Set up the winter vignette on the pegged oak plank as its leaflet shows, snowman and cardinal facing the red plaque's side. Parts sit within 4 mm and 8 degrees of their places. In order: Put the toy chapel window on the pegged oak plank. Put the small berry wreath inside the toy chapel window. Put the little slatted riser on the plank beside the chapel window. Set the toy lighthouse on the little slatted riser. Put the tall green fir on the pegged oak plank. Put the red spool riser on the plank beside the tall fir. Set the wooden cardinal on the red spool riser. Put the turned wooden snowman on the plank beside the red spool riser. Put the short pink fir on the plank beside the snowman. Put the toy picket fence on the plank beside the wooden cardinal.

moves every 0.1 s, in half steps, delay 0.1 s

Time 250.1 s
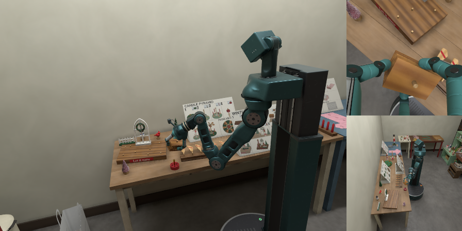C521 R479652524460582541588522541058t500465651i533519651m466519652e539669496

Ri484498496m516497496 B573499483
Ri484498496m516497496 B572499483
Ri484498496m516497496 B570499483
Ri484497496m516497496 B568499483
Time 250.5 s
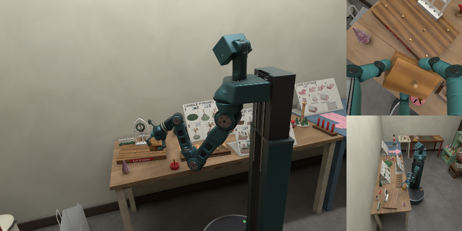C521 R450652530462582543590522537058t500465651i533519651m466519652e509669499

Ri484497496m516497496 B565499484
Ri484497496m516497496 B560499486
Ri485498496m516497496 B555499487
Ri485498496m516497496 B550499489
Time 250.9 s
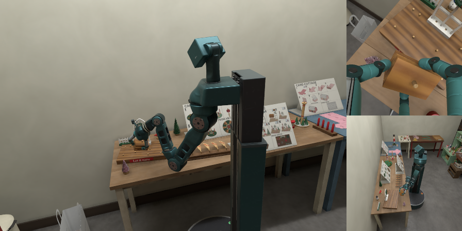C521 R427652536464582544592522533058t500465651i533519651m466519652e484669502

Ri484497496m516497496 B544499490
Ri484497496m516497496 B538499492
Ri484497496m516497496 B531500493
Ri485498496m516497496 B524500496
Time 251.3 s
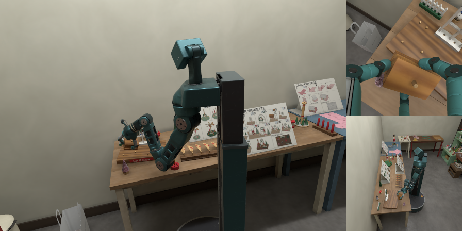C521 R411652541466582545593522530058t500465651i532519651m466519652e468669505

Ri485498496m516497496 B517500496
Ri485498496m516497496 B509500497
Ri484497496m516497496
Ri484497496m517497496
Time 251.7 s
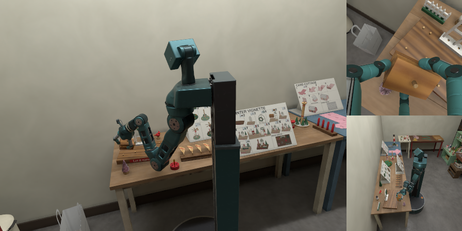C521 R407652542466582546593522529058t500465651i532519651m466519652e464669506

Ri485498496m516497496
Ri485498496m516498496
Ri485498496m516498496
Ri484497496m517497496
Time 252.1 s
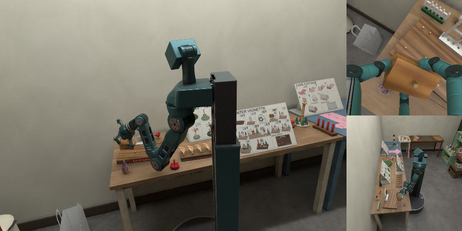C521 R408652542466582546593522529058t500465651i532519651m466519652e464669506

Ri484497496m517497496
Ri485498496m516497496
Ri485498496m516498496
Ri485498496m516498496
R497502512500502496500i484497496m517497496
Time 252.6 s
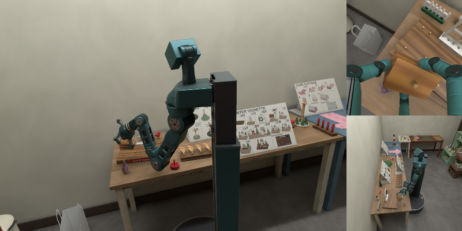C521 R408652542466582546593522530058t500465651i532519651m466519652e464669506

R492508536500508487500i484497496m517497496
R484514566494514475500i485498496m516497496
R476520593487520463500i485498496m516498496
R476524603479524459500i485498496m516498496
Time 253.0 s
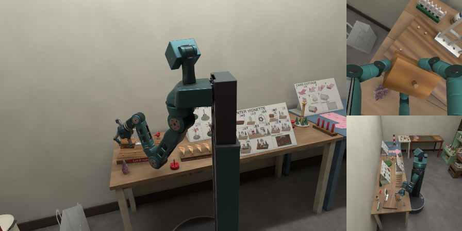C521 R406654552480587545597510522058t500465651i532519651m466519652e457662513

R476524602472524465500i484497496m517497496
R481524597467522476500i484497497m517497496
R482524595468518487500i485498496m516497496
R484528585475514497500i485498496m516498496
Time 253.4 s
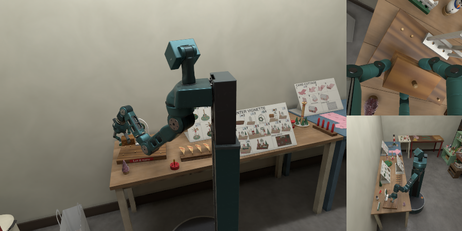C521 R402660572508596526599490506058t500465651i533519652m466519652e450646527

R488528567485508499500t500503499i485498496m516498496
R493524543495504502500i485498496m516498496
R496512518i485498497m516497496
Rt500504499i484497496m518497495
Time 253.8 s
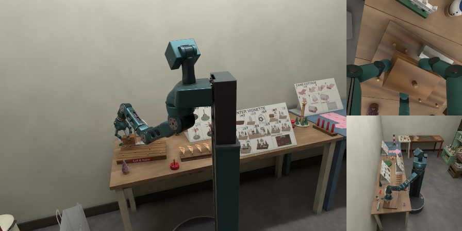C521 R400665585511598515599489501058t500465651i532519651m466519652e450639533

Ri483497496m518496495
Ri483497495m518496495
R494504504i484497496m517497496
R482514516i484498496m517497496
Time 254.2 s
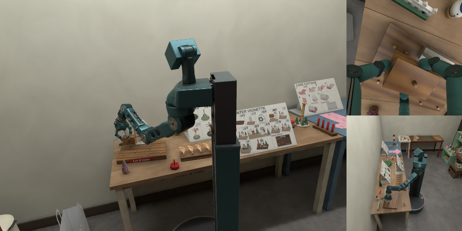C521 R400666585510598516599490501058t500465651i532519651m466519652e450639533

R474522523i484498496m517497496
R474524523500498500500i484498496m517497495
R480526519i484497496m517497495
R484524515i484497496m517497496
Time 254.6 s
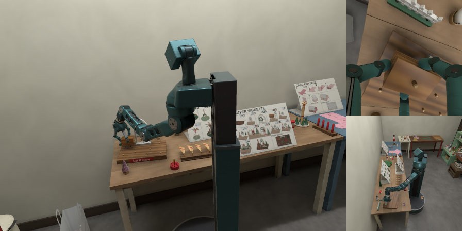C521 R395670589510598515599489502058t500465651i532519651m466519652e448634535

R489520508i484497496m517497496
R494508504500500500500i484497496m517497496
Ri484497496m518497496
Ri484497496m518497496
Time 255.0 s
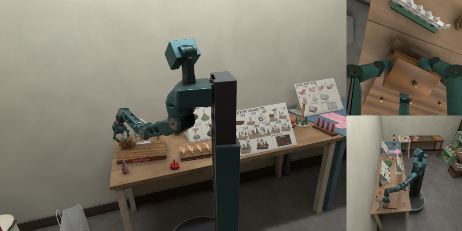C521 R393674591510598515599489502058t500465651i532519651m466519652e447632536

R503500499i484497496m518497496
Ri484497496m517497495
Ri484498496m517497495
R500500500i485498497m517497496
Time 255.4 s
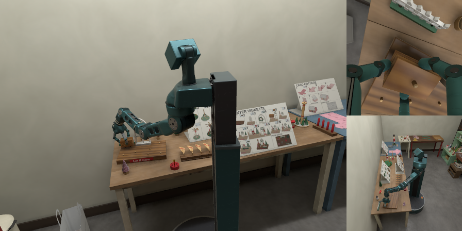C521 R393674591510598515599489502058t500465651i532519651m466519652e447633536

R500502500i484498496m517497496
R501506498i484497496m517497496
R501508498i483497496m517497496
R500510500i483497496m517497496
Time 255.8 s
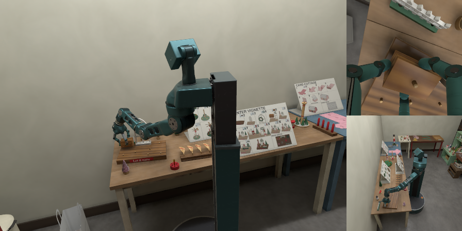C521 R393675591510598515599489502058t500465651i533519652m466519652e448633535

R500510500i484497496m517497496
R500510500i484497496m517497496
R500510500i484497496m517497496
R500510500i484497496m516498496
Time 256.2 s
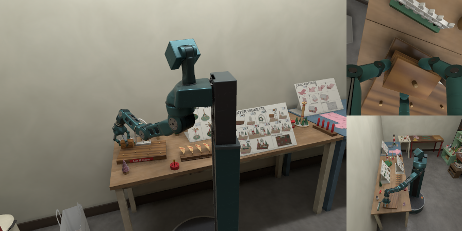C521 R393677591510598515599489502058t500465651i532519652m466519652e448634535

R500508500i484497496m516498496
Ri484497496m517497496
Ri484497496m517497496
Ri484497496m517497496
Rt500503500i487496497m513496497
Rt500501500i494499499m506499499
Rt500499500i501500500m499500500
hold
Rt500498500i501501500m499501500
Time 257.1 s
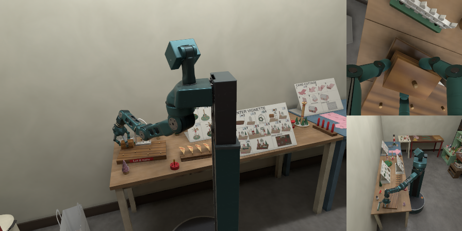C521 R393678591510598515599489502061t500464652i534520652m465520652e448634535

Rt500497500i502501500m498501500
Rt500495500i504502500m496502500
Rt500489500i509505500m491505500
Rt500490501i507504501m493504501
Rm496502501
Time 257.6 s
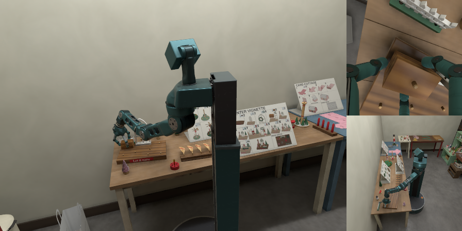C521 R393678591510598515599489502078t500454652i541524652m458524652e448634535

hold
Rt500498500
Rt500499500i501500500
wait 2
R499476497
R495446496t500503500i498499500m502499500
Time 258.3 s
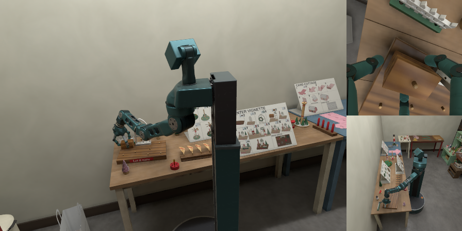C521 R393678591511598515599489502082t500451653i543525653m457525653e448634535

R492418498504496497500t500508500i493496500m507496500
R491400500509490495500t500512500i490494500m510494500
R490392502517482492500t500512500i490494500m511494500
R489390504522478491500t500503499i496498499m504497499
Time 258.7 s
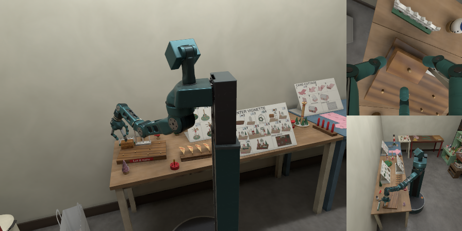C521 R391660591511597520599487506066t500460653i536521653m464521653e444626536

R491390505525474490500t500509498i489493497m511493497
R493390506527472490500t500501500i499499500m501499500
R492390507528472493500t500507499i493496498m508495498
R492394507526474497500t500498501i502501501m498501501
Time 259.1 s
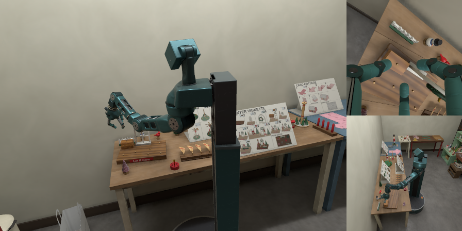C521 R390636593512591541595478522050t500466652i529517651m472516652e439616535

R494406508519480498500
R496422509513486500500
R497456505
R499486502
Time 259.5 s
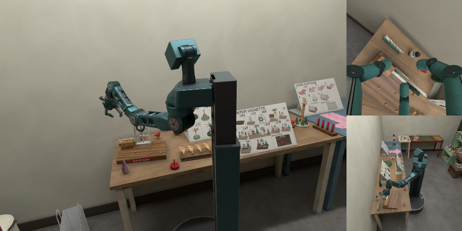C521 R388617595506584554591473531052t500465652i530517652m471517652e437607536

hold
hold
hold
hold
B495500503
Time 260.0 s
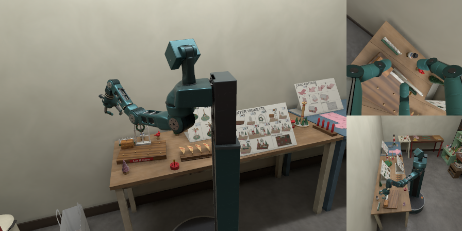C521 R388617595506584554591473531052t500465652i530517652m470517652e437607536

B487500508
B478500514
B469499519
B460499525
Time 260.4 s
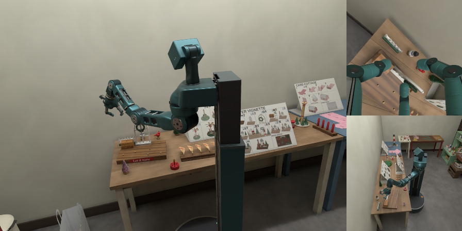C521 R392617589505584554590473535052t500465652i530517652m470517652e444607532

R502498496 B453499528
B446498532
B440498536
B436498538
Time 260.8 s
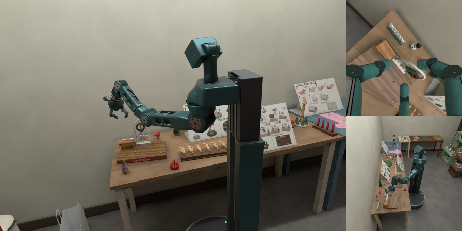C521 R404617575499584554586473543052t500465652i530517652m470517652e461607523

B433498540
R502498501 B430497543
B429497543
B430497542
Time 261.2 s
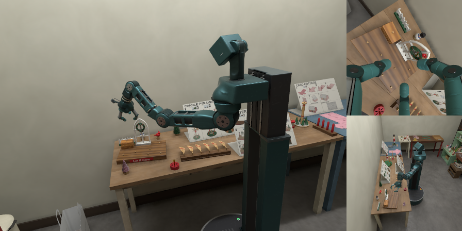C521 R423617559492584553580473553052t500465652i530517652m470517652e485607515

B431497540
B433497539
B438498536
B443498534
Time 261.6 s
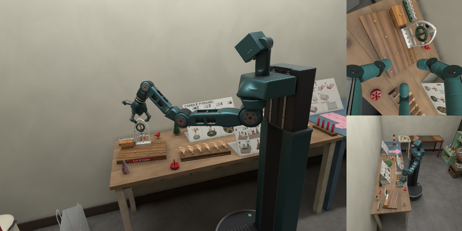C521 R442616546486584552573473563053t500465652i530517652m470517652e509607509

B449498531
B455498527
B464499520
B472499515
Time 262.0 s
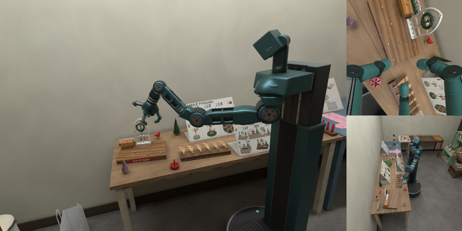C521 R457616538482584551568474569053t500465652i530517652m470517652e526607507

R497502502502500499500 B481499510
B490499505
B495499498
B492500491
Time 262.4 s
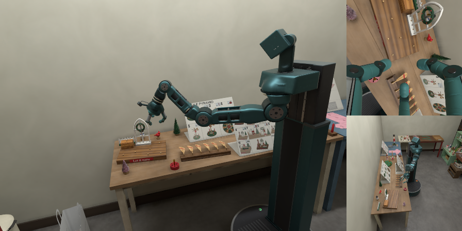C521 R461616538481584551567473570053t500465652i530517652m470517652e531607507

B483500480
R505498504 B473500468
R511494507 B464501456
R508496506 B456502444
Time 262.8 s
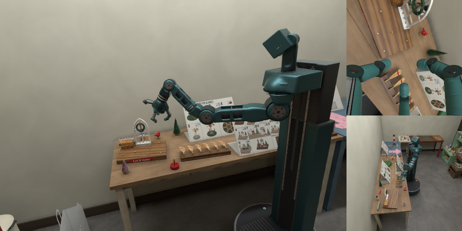C521 R474617554486584553572472564053t500465652i530517652m470517652e542607519

B450503436
B444504430
R504498501 B440504426
B436505422
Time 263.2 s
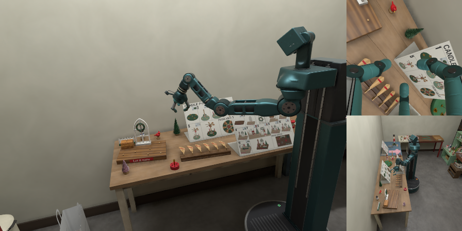C521 R512617592496584554583473549053t500465652i530517652m470517652e572607543

B432505418
B431506418
B431506418
B433506419
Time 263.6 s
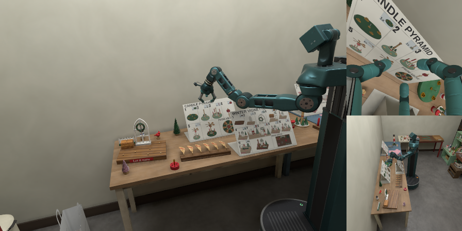C521 R568617626509584553592473527053t500465652i530517652m470517652e614607564

B435506425
B438505429
B444504436
B450504443
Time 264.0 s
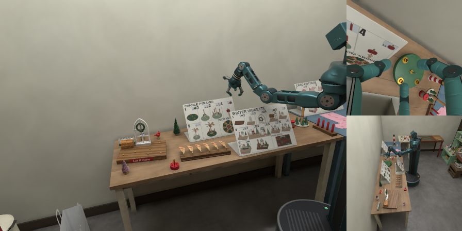C521 R624617644520584550596473507053t500465652i530517652m470517652e655607574

R494500499 B457503450
R492502499 B464503460
B473502470
B481502481
